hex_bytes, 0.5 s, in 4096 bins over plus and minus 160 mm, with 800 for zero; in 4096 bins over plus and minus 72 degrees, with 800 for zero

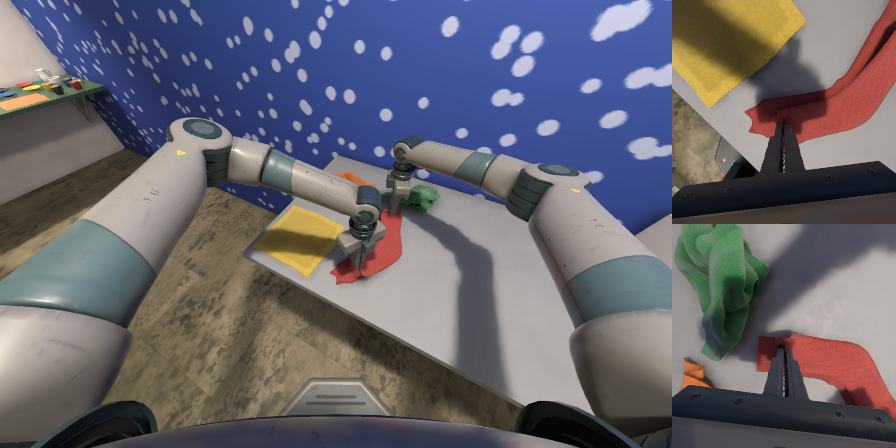R 216 615 602, 0 100 0, -9 0 -100, 3. L 67 615 368, 0 100 0, 87 0 49, 3. Base. Head 0 49. Camera 668, 0 75 66, 100 0 0

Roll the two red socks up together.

7447A6939800800800FFF8B878892D800800800FC6800800800800800
